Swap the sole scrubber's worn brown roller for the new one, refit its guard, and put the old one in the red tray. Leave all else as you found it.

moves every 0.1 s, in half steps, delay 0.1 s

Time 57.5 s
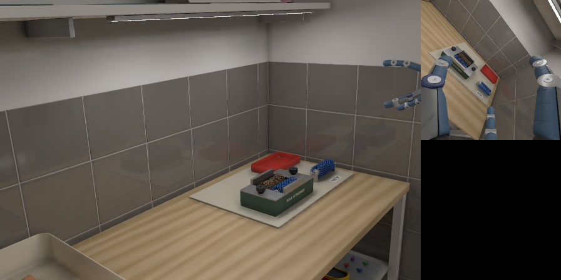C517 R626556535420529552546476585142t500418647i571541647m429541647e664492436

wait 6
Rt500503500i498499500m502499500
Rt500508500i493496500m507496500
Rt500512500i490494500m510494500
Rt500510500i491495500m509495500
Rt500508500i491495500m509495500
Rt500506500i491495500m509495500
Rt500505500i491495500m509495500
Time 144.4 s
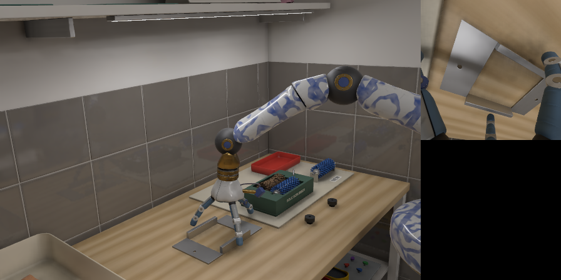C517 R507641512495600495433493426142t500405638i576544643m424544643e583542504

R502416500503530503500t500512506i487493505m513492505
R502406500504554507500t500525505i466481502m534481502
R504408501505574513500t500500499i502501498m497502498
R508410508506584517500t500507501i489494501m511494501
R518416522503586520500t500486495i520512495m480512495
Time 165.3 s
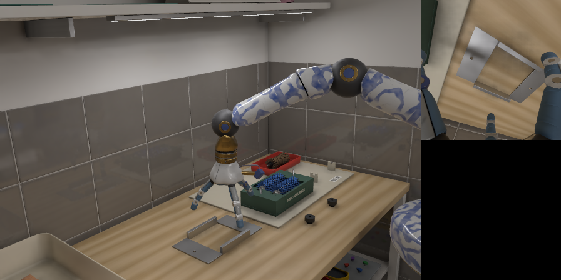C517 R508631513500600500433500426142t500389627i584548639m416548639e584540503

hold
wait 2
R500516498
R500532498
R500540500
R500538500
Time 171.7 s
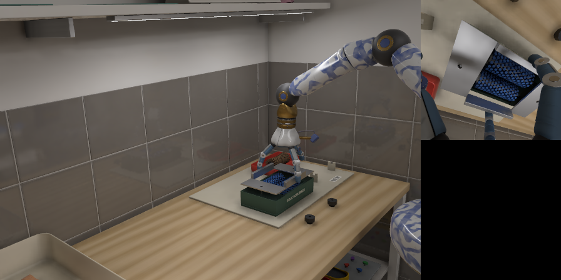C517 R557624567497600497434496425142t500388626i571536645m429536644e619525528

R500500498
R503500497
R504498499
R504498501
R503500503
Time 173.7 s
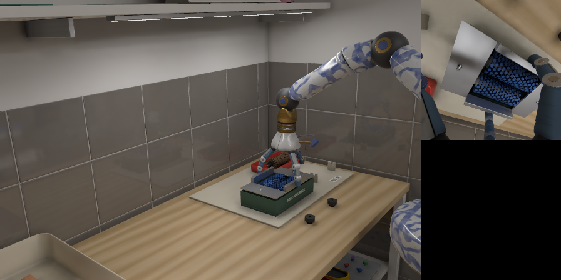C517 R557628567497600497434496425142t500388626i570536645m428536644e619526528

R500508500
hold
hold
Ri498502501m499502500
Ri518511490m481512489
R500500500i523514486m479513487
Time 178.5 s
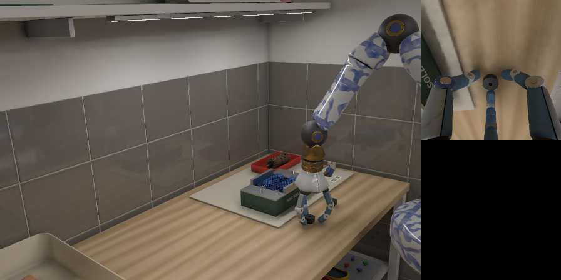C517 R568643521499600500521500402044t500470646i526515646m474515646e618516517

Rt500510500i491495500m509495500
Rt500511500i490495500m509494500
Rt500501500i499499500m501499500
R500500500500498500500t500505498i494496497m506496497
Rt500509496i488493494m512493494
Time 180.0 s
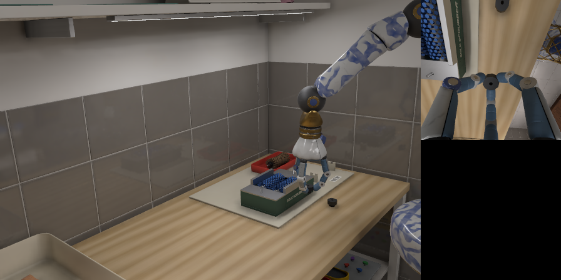C517 R564616524500600500547500412024t500481646i517510645m483510645e630507513

R416488553500462500500
R414500554500462500500
R418506553502462500500
R422508550502464501500
R436506540502472501500
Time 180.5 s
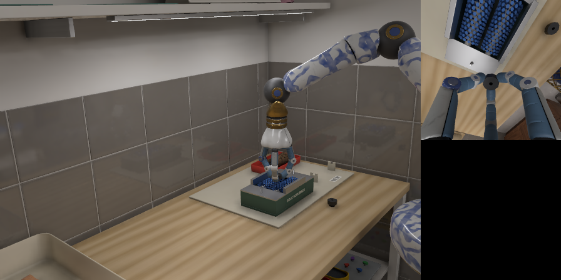C517 R542615538501600500575499433024t500481646i517510645m483510645e616523524

R452504530500480502500
R475502516500488502500
hold
R500498500
hold
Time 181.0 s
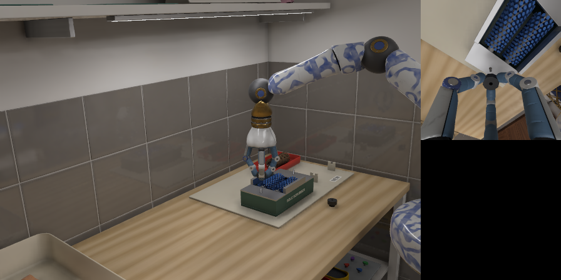C517 R535616542500600499581500441024t500481646i517510645m483510645e611529526

hold
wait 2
R498514500502480500500
R498526500502462500500
R498528500500458500500
R500524500500466500500
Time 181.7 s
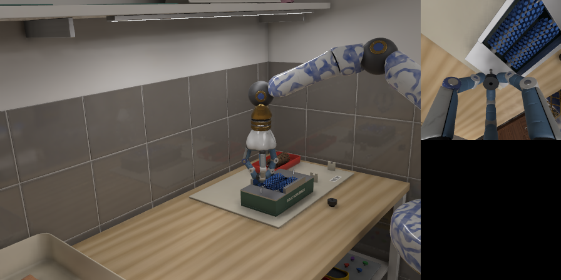C517 R535619542500600500590500456024t500481646i517510645m483510645e611532528

R500518500500478500500
R500512498500488500500
R500506500
R500504500
hold
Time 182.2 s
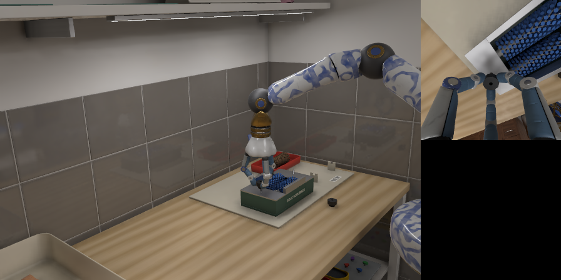C517 R535623542500600500596500470024t500481646i517510645m483510645e610533529

R498500499
R500500498
R501500498
hold
R504500499
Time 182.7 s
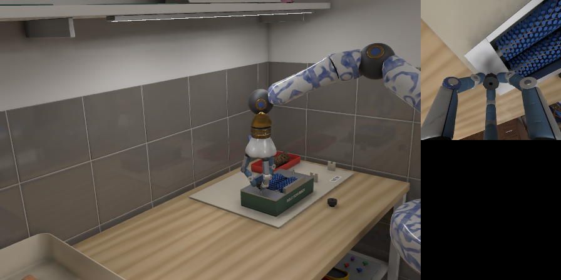C517 R535623542500600500595500470023t500481646i517510645m483510645e610533529

R504500501
R503500503
R499500504
hold
R496500501
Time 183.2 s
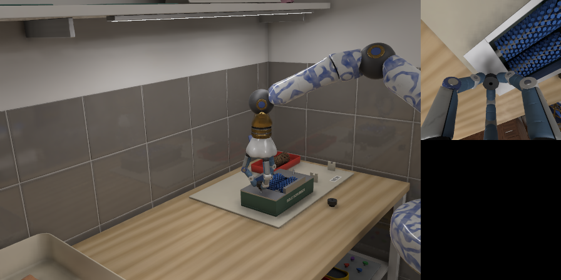C517 R535624543500600500595500470023t500480646i517510645m483510645e611533529

hold
R498500499t500512494i487491493m513491493
hold
R500502498
R502504500
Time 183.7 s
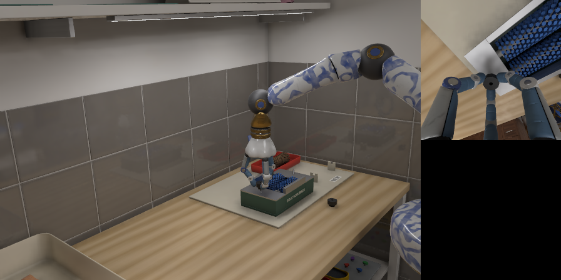C517 R535624542500600500595500470023t500481645i517510645m483510645e610534529

hold
hold
hold
R500504500
R500508500
R500510500
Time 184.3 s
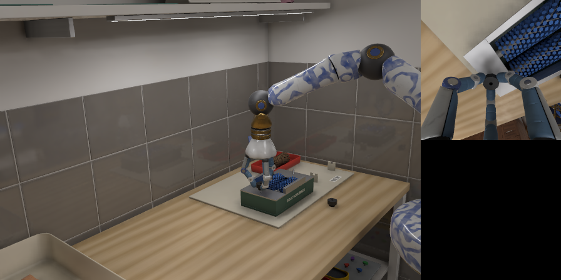C517 R535625543500600500595500470023t500481646i517510645m483510645e610534529

R500510500500502500500
R500506500500516500500
R500502500500536500500e500500498
R500502500500572500500
R500502500498602500500
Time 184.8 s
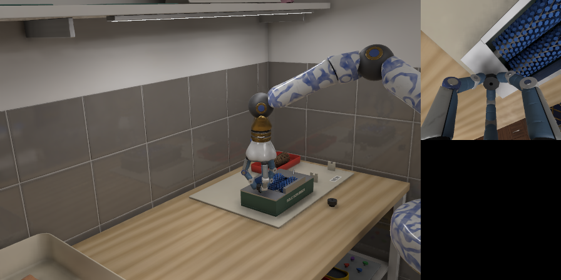C517 R535626542500600500588500452023t500481645i518510645m483510645e610534528

R500502500498616500500
R500502500498618500500
R500502500500618500500
R500502500500620500500
R500502500498618500500
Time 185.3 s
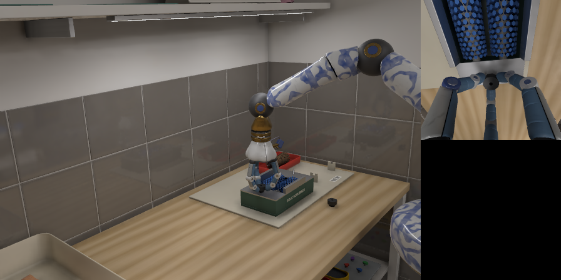C517 R535626543500600500501500400023t500480645i518509645m484510645e606529522

R502502500498618500500
R500502498498620500500
R500502498498620500500
R500502498498618500500
R500502498498618500500i486493494m513492494
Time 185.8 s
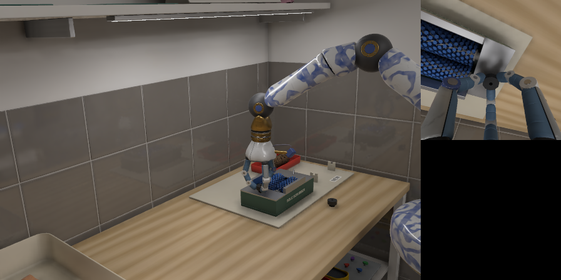C517 R535626543500600500417500444023t500480645i518509645m483510645e603527516

R500502498498618500500
R500502498498618500500
R500502498498618500500
R499502496500618500500
R497502497500618500500
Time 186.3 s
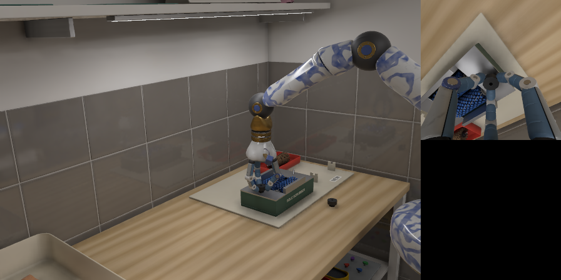C517 R535626543500600500412500548023t500481645i517510645m483510646e598525509

R498502499499618502500
R498502499499618502500
R498502499499618502500
R498502499498616500500e487502479
R498502499498618500500
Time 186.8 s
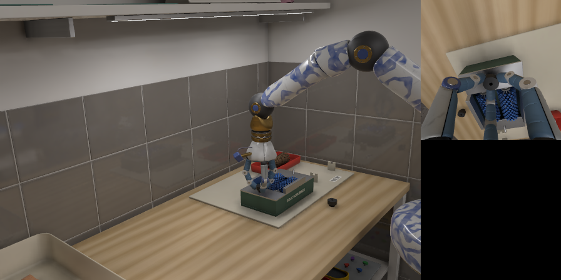C517 R535626543500600500502500600023t500481645i517510646m483510646e594524502

R498502499500620500500i487491493m514491493
R498502499500618502500
R496502499500616502500
R498502499498616500500
R498502499498620500500
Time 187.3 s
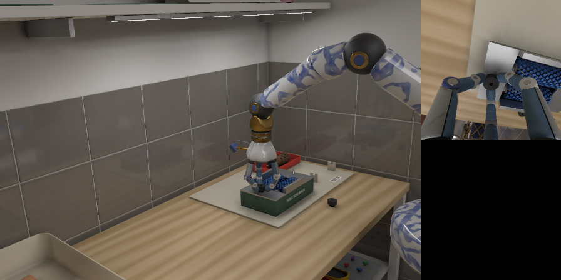C517 R535626542500600500594500534023t500481645i517510646m483510646e589526494

R498502500500618502500
R498502500500618502500
R498502500498610500500
R498502500500570500500t500511495i485491492
R498502500500526500500
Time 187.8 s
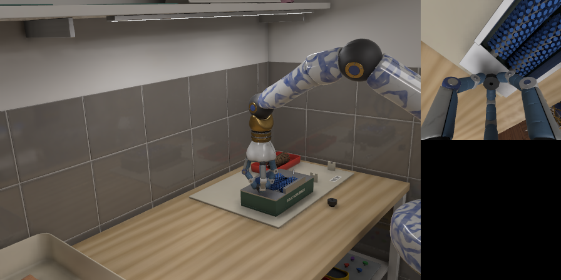C517 R535626542500600500582500442023t500481645i518510646m484510646e585528489

hold
hold
Rt500508497i488494495m510493495
R500502500500496500500t500503499i496498499m503498499
Rt500499500i501500500m499500500
R500502500500494500500t500499500i501500500m499501500
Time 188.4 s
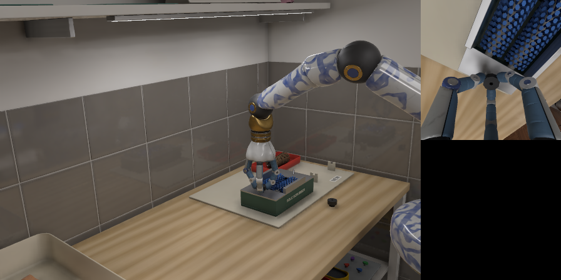C517 R535626542500600500575500434025t500480646i518510646m483511646e584529488

R500502500500488500500t500498500i501501500m499501500
R500502500502478500500t500498500i502501500m498501500
R500500500502442500500t500494500i505503500m494503500
R500500500500402500500t500493500i506503500m493503500
R500498502500384500500
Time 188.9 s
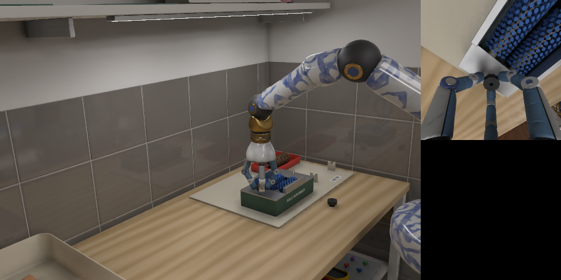C517 R535627542500600500592500462034t500475646i522513646m479513646e586527491

R500498500500382500500
R500498500502382500500t500498501
R500500500502382500500
R500500500501380498500i500501500
R500500500500380498500
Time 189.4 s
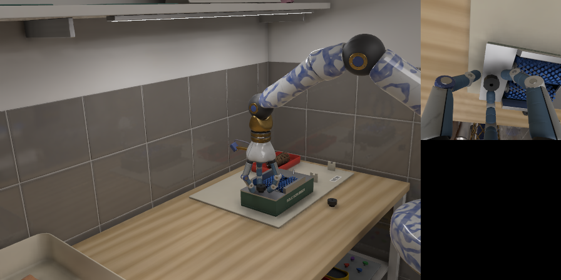C517 R535627542500600500583500556043t500470646i526514646m475515646e590525496

R500498500500380500500
R500498500500382500500
R500500500502380500500
R500500500502380500500
R502500500500382498500
